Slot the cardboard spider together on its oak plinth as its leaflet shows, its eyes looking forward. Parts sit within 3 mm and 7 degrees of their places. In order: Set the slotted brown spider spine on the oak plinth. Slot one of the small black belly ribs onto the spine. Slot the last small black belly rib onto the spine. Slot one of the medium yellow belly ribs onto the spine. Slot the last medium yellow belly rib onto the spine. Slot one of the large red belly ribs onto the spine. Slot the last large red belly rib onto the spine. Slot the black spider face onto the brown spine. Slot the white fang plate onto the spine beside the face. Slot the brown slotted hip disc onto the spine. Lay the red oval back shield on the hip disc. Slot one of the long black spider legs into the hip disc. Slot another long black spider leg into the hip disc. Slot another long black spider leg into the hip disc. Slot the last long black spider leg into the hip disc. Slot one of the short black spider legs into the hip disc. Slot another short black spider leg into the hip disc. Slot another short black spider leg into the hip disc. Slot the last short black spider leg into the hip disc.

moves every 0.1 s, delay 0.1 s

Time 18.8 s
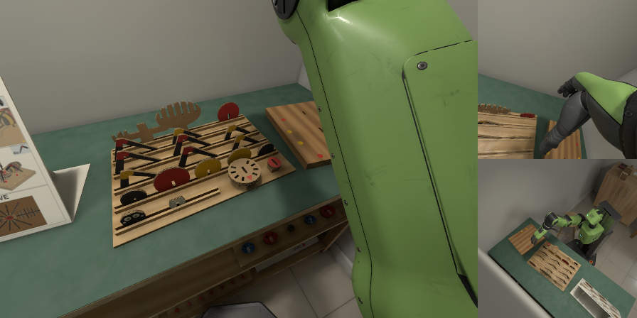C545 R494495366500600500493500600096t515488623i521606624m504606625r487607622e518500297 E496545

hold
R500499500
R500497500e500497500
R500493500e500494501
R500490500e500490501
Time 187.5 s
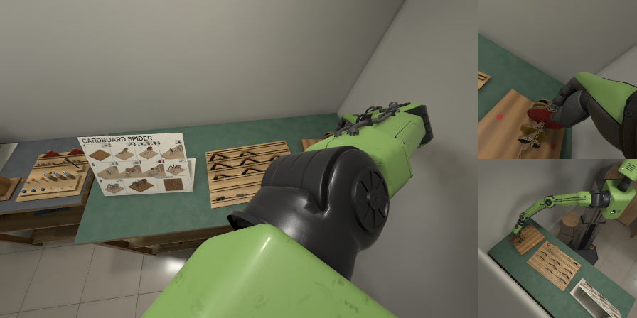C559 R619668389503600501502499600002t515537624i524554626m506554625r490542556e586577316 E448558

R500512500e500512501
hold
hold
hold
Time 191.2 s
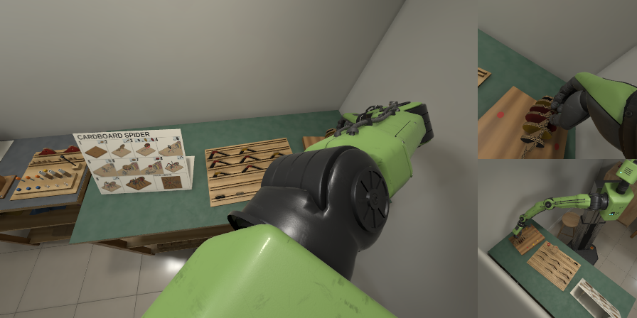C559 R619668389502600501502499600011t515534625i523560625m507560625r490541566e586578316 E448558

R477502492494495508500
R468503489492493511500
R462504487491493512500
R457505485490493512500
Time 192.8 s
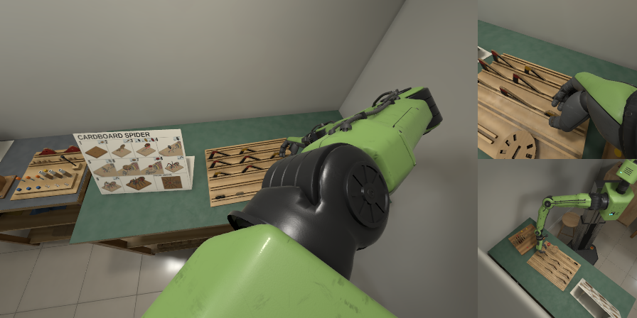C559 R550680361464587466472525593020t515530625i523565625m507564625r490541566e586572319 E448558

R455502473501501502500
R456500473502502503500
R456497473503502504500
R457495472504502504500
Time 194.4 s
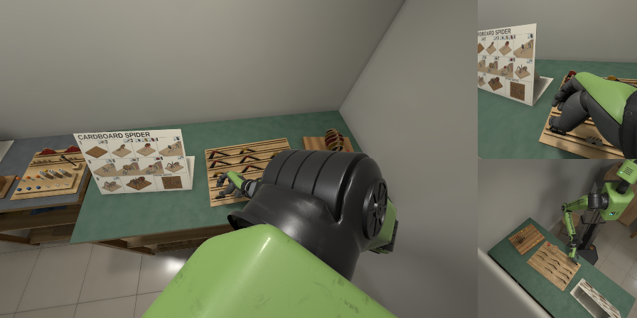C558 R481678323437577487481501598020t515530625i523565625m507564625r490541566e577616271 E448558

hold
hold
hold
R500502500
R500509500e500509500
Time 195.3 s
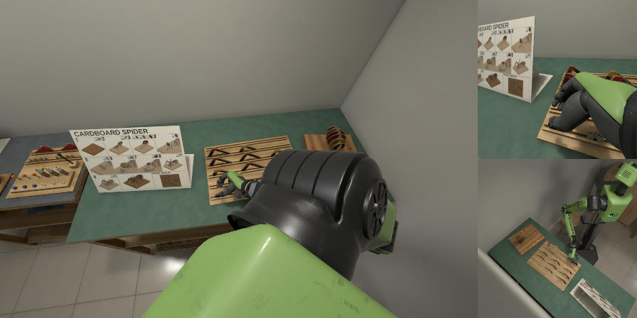C559 R481678323437577487481501598020t515530625i523565625m507564625r490541566e577616271 E448558

hold
R500501500
hold
hold
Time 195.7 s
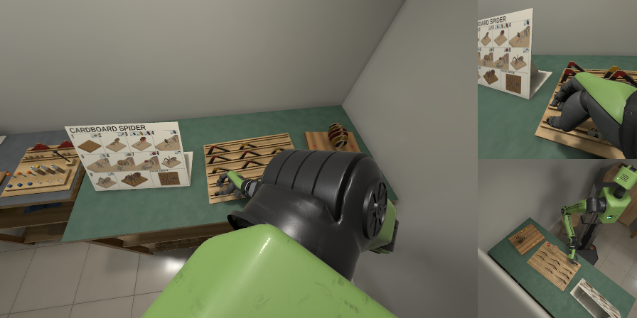C559 R481678323437577487481501598020t515530625i523565625m507564625r490541566e577616271 E448558

hold
R499512500500501500500
R499522500
R499522499501501500500
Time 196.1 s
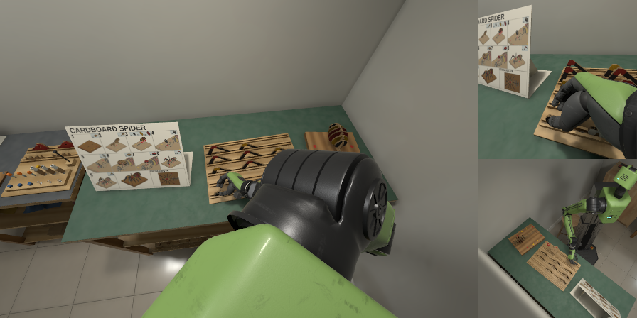C559 R481682323437577488482501598020t515530625i523565625m507564625r490541566e575617270 E448558

R499516500
R500509500
hold
hold
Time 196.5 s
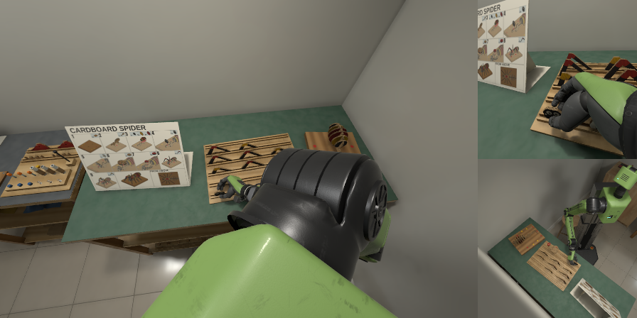C559 R481687323437577489482500598020t515530625i523565625m507564625r490541566e572620267 E448558

R500500500
Rt500505500i500496500m500496500
Rt500506500i500495500m500495500
Rt500506500m500495500
Rt500505500i500495500m500495500
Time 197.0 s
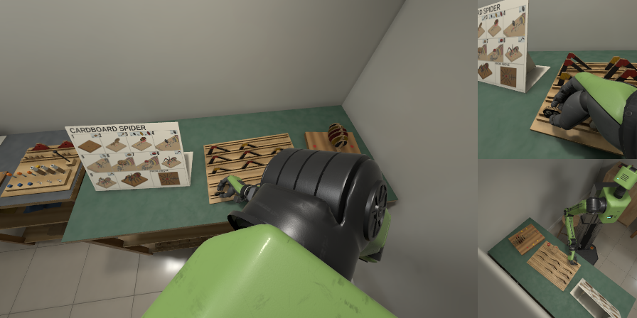C559 R481687323437577489482500598011t515534625i523561625m507560625r490541566e572620267 E448558

Rt500505500i500495500m500495500
Rt500505500i500495500m500494500
Rt500502500i500495500m500497500
Rt500504499i500499500m500498499
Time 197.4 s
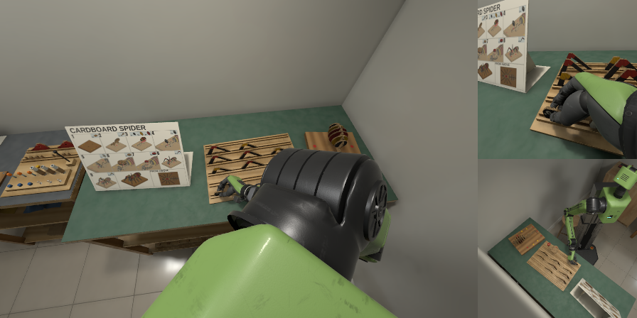C559 R481687323437577489482500598003t515538625i524556626m507556626r490541566e572620267 E448558

Rt501509497i500497499m499497498r500500498
Rt501513495i499496498m499495497r500500497
Rt501513495i499495497m499494496
Rt501513495i498493497m500492496r500500497
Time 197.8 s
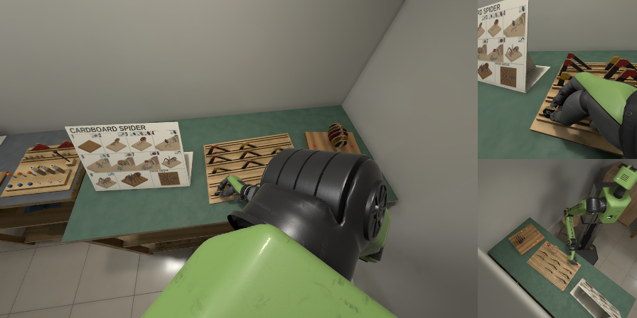C559 R481687323437577489482500598002t515539624i524556626m506556626r490541564e572620267 E448558

Rt501513496r500500497
Ri499493498m500493497
Rr500500497
hold
hold
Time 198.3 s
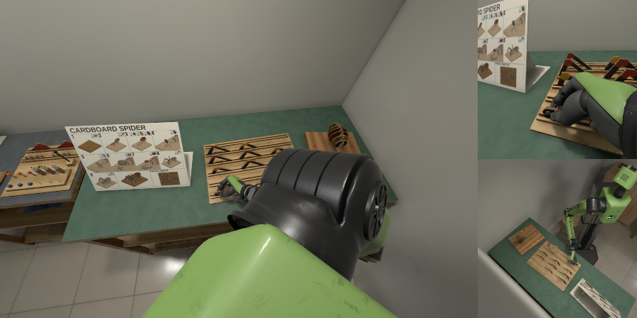C559 R481687323437577489482500598001t515539625i524555625m507555625r490541560e572620267 E448558

R500498500r500501497
R500492500e500492500
R500486500e500486500
R500485500t502513496r500501499e499485499
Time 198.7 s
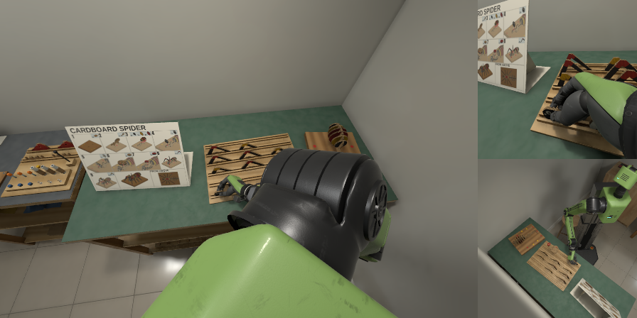C559 R481687323437577489482500598001t515539625i524555625m507555625r490542557e572620268 E448558

R500492499e499491499
hold
hold
hold
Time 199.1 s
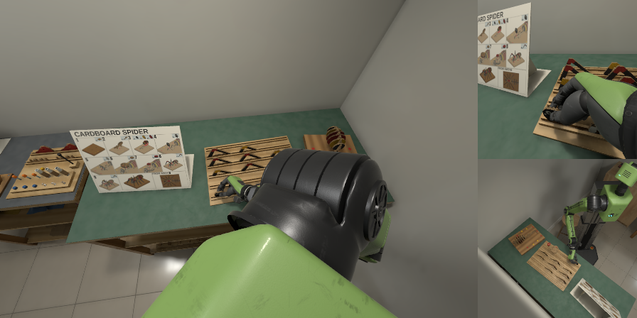C558 R481687323437577489482500598001t515539625i524555625m507555625r490543556e572620267 E448558

hold
R514493507500499500500
R528487515500496501500
R538484522499493502500
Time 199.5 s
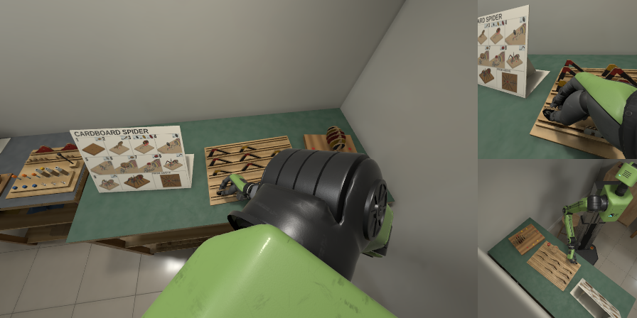C558 R485685325437577488481500598001t515539625i524555625m507555625r490543556e575618270 E448558

R541485527497491503500
R541486531496489503500
R539487533495489502500
R538488534495490502500
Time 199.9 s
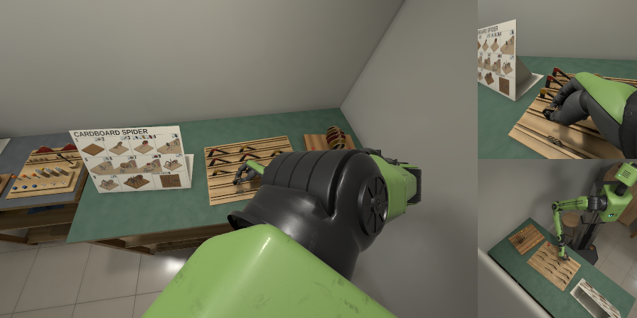C559 R502679337437573475466503594001t515539625i524555625m507555625r490543556e587599293 E448558

R539488535495491502500
R539488535496493502500
R539487534497494502500
R539486532498496502500
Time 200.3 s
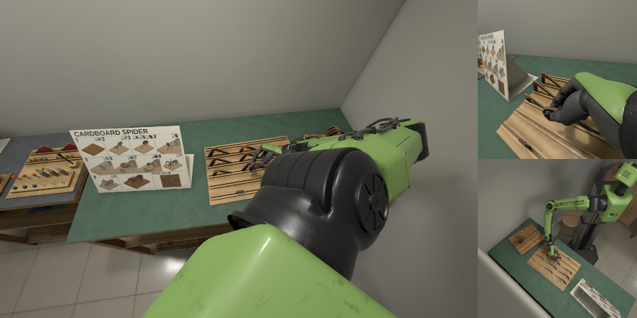C559 R520673351439569462455509589001t515539625i524555625m507555625r490543556e587584310 E448558

R540484532499497501500
R539484531501499501500
R539483531502500500500
R539484531504502499500
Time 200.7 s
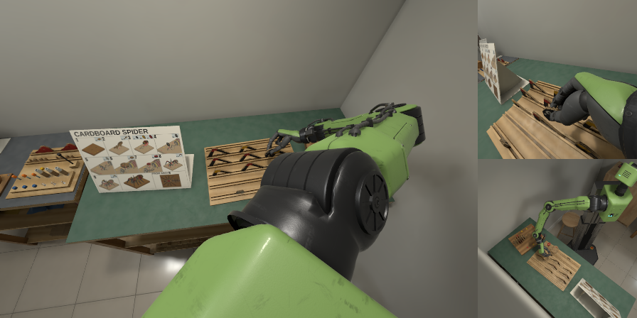C559 R537666365439568460452508587001t515539625i524555625m507555625r490543556e585579317 E448558

R539484531505504498500
R537486528505505497500
R532487525505505497500
R525490521505505497500
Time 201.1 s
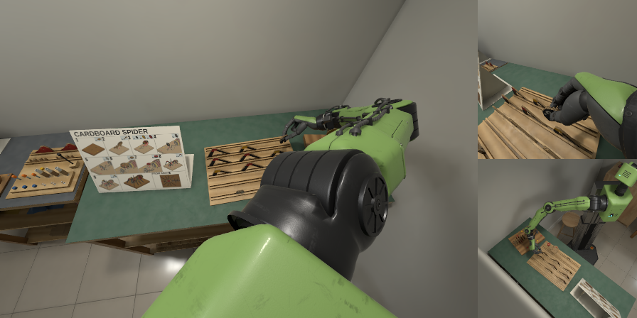C559 R554660378440573468457504590001t515539625i524555625m507555625r490543556e583579320 E448558

R519493517505505497500
R511497509
hold
hold
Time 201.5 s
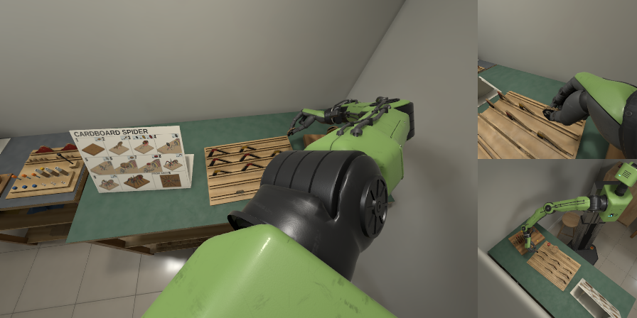C559 R561657384440576475462500592001t515539625i524555625m507555625r490543556e582579321 E448558

R499500500
hold
Rt503514495m499493497r500501500
B500500497
B500500485
B500500468
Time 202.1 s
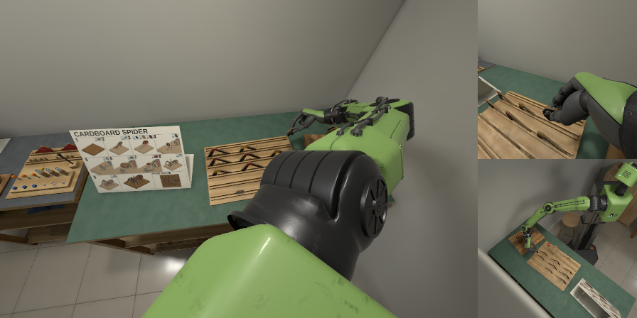C559 R561657385440576475462500592001t516539625i524555626m507555626r490543556e582579321 E448558

R502500499 B500500452
R503500499 B500500441
R503500499 B500500433
B500500431
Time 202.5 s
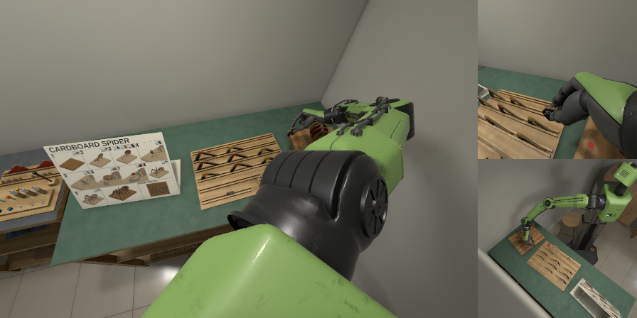C559 R561657384441576475462500592001t516539625i524556626m507556626r490544556e582579321 E448558

B500500432
B500500438
B500500449
R499500500 B500500463
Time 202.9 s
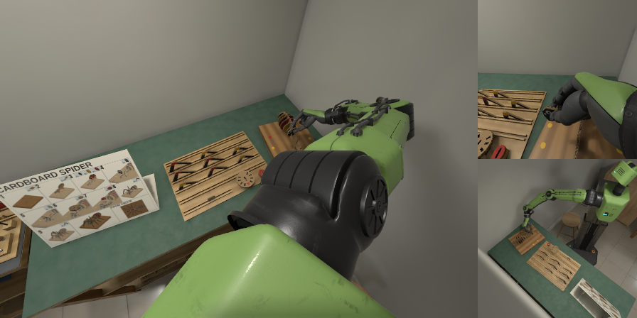C559 R561657384440576475462500592001t516539625i524556626m507556626r490544556e582579321 E448558

R498499500 B500500479
hold
R497500501
hold
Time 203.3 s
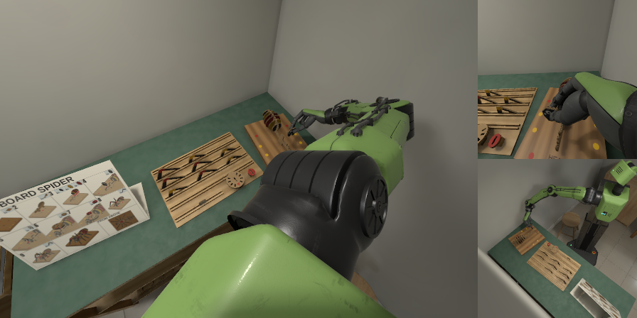C558 R561657385440576475462500592001t516539625i524556626m507556626r490544556e582579321 E448558

hold
hold
hold
R500504500e500504500
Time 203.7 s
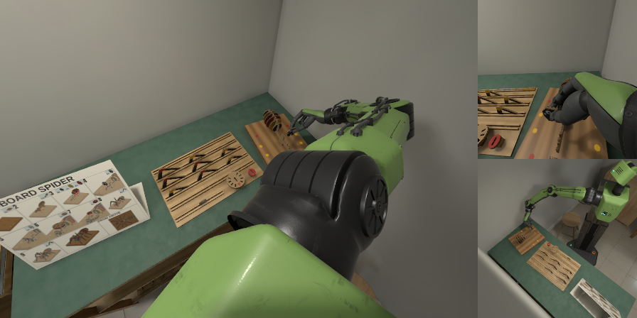C559 R561657385440576475462500592001t516539625i524556626m507556626r490544556e582579321 E448558

R499512500e500512500
R500520500e500520499
R500525500t501513495i498493497e500523499
R500526501e500524499
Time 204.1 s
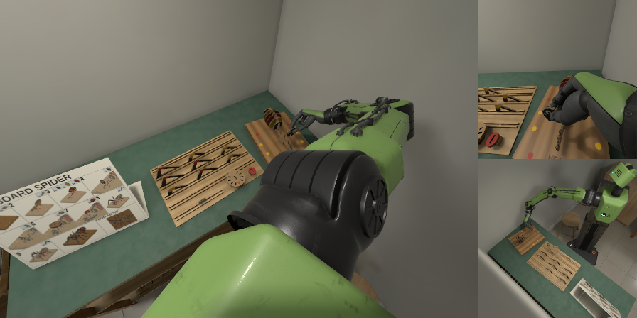C558 R561657384440576475462500592001t516539625i524556626m507556626r490544556e582579321 E448558

R500523501e500523500
R500516500e500519501
R500508500e500510501
hold
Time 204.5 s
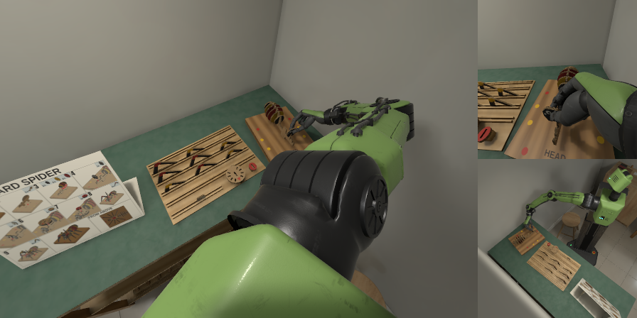C559 R561657384440576475462500592001t515539625i524555625m507555626r490544556e582579321 E448558

hold
R503501498501500500500
R505503496
hold
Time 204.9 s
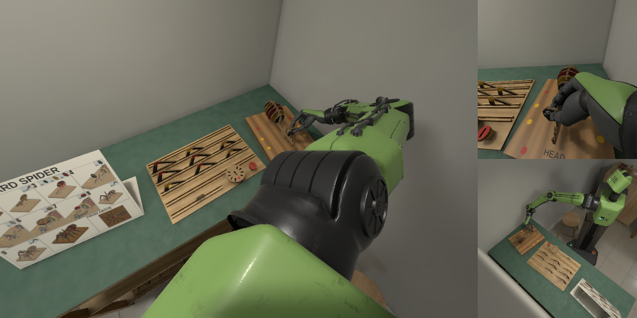C559 R561657384440576475462500592001t515539625i524555625m507555626r490544556e582580321 E448558

R501501499500500499500
hold
hold
hold
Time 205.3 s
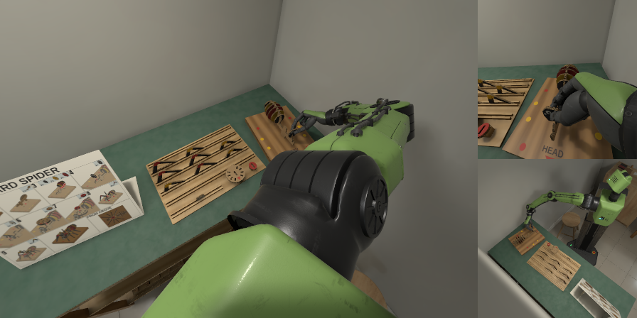C559 R562658384441577476462500592001t515539625i524555625m507555626r490544556e582580320 E448558

R500504499e500505500
R500511499e500512499
R500516500e500517500
R500514501e500515500
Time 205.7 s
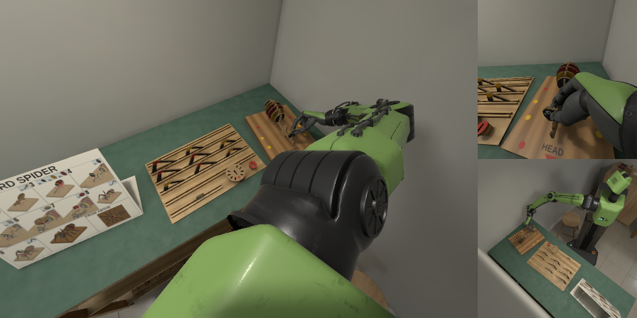C558 R562659383441577476462500592001t515539625i524555625m507555626r490544556e582579320 E448558

hold
hold
hold
hold
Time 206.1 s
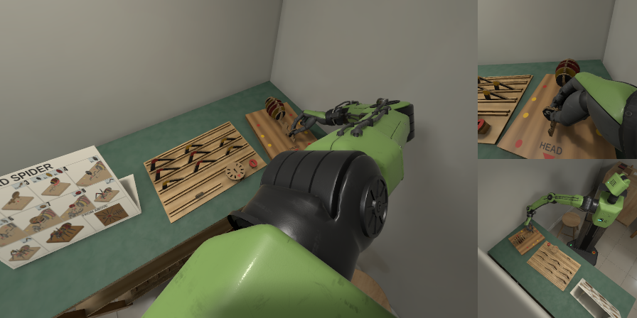C559 R562658384441577476462500592001t515539625i524555625m507555626r490544556e582580320 E448558

hold
R500501500
R500503500e500504500
R500506499e500508500
R500506500e500508500
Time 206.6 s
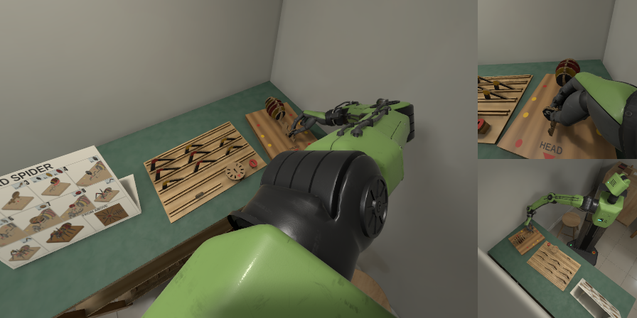C559 R562658384441577476462500592001t515539625i524555625m507555626r490544556e582580320 E448558

R500503500
hold
hold
hold
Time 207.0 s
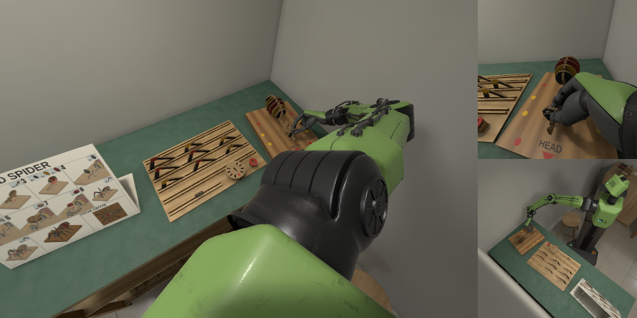C558 R562658384441577476462500592001t515539625i524555625m507555626r490544556e582580320 E448558

Rt501511497i499495499m499495498
Rt500504499i500498499m500498499
Rt500499500i500501500m500501500
Rt500498500i500502500m500502500
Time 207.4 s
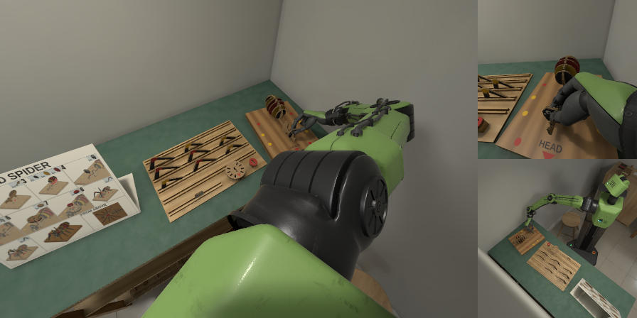C558 R562658384441577476462500592002t515539625i524556626m507556626r490544556e582580320 E448558

Rt500497500i500503500m500503500
Rt500496500i500504500m500504500
Rt500491500i500507500m500507500r500498504
Rt500493500i500505500r500499505
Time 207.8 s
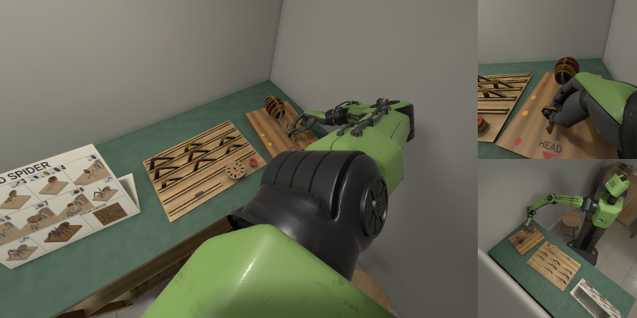C559 R562658384441577476462500592008t515536625i524559625m507559626r490544556e582580320 E448558

Rt500496500r500499505
Rr500499505
Rr500499504
Rr500499504
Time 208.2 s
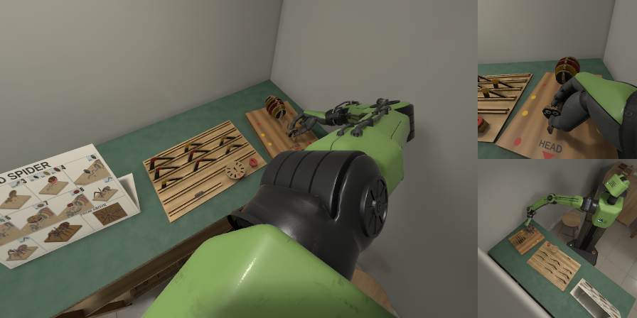C559 R562658384441577476462500592020t515529625i524564625m507564626r490542562e582580320 E448558

hold
hold
R500498500
R500492500e500493500
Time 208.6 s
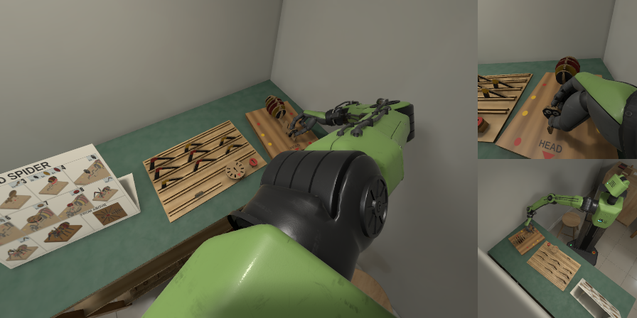C559 R562658384441577476462500592020t515529625i524564625m507565626r490541566e582580320 E448558

R500483500e500484500
R499477499e500479500
R499476498e500478500
R499479499e500479499
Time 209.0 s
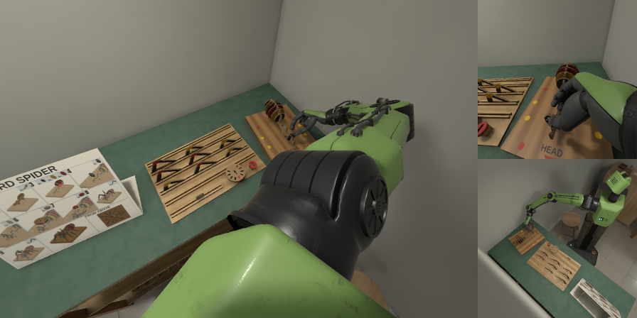C559 R562658384441577476462500592020t515529625i524564625m507565626r490541566e582581320 E448558

R500486499e500485499
R500494499
R500499500
hold
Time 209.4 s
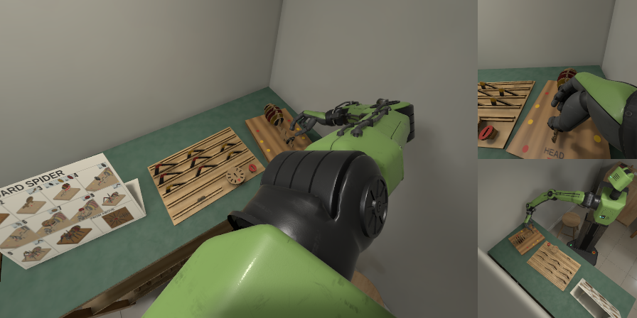C558 R562658384441577476462500592020t515529625i524564625m507565626r490541566e582580320 E448558

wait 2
Ri500501500m499500499
Rt499494501i499509502m499495496
Rt499480502i497523503m498483482
Rt500467500i497533500m499480466
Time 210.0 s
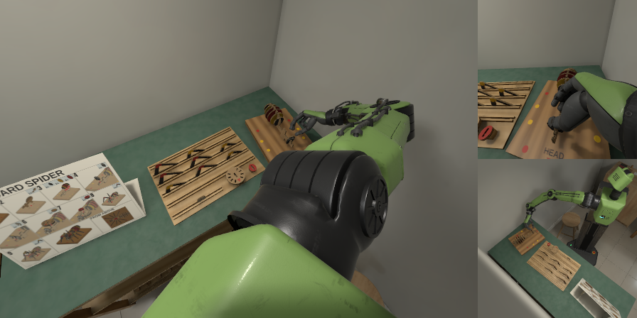C559 R562658384441577476462500592022t515528625i524566626m506563624r490541566e582580320 E448558

Rt500466497i494531496m501486457
Rt501477496i494519495m501497471
Ri495508497m501500485
Rm500500495
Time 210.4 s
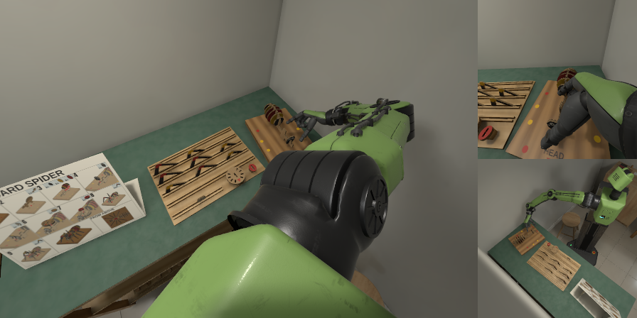C559 R562658384441577476462500592067t515492624i518603625m506543580r490541566e582580320 E448558

hold
hold
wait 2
B500500504
B500500516
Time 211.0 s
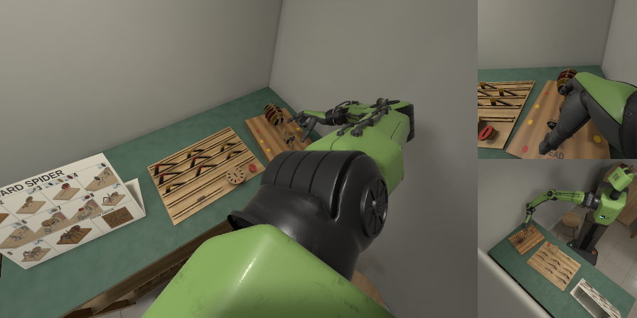C559 R562658384441577476462500592071t515488623i515605624m506543575r490541566e582580320 E448558

B500500532
R497500500 B500500547
B500500558
R498499500 B500500567
